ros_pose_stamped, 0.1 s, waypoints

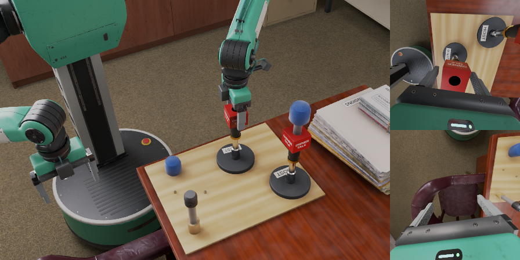R 651 -225 247, 0 0 -100, 0 100 0, 110. L 619 264 197, 0 0 -100, 97 -26 0, 79. Camera 1372 -248 1036, -64 32 -70, 50 86 -6
right_pose: {position: {x: 0.6510, y: -0.2246, z: 0.2471}, orientation: {x: 0.000, y: 1.000, z: 0.001, w: 0.002}}
right_gripper: {position: 0.1100}
left_pose: {position: {x: 0.6187, y: 0.2640, z: 0.1971}, orientation: {x: -0.793, y: -0.609, z: 0.000, w: 0.001}}
left_gripper: {position: 0.0793}

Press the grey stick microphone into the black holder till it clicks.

right_pose: {position: {x: 0.6506, y: -0.2252, z: 0.2471}, orientation: {x: 0.000, y: 1.000, z: 0.000, w: 0.000}}
left_pose: {position: {x: 0.6186, y: 0.2641, z: 0.2259}, orientation: {x: -0.790, y: -0.613, z: -0.003, w: -0.001}}
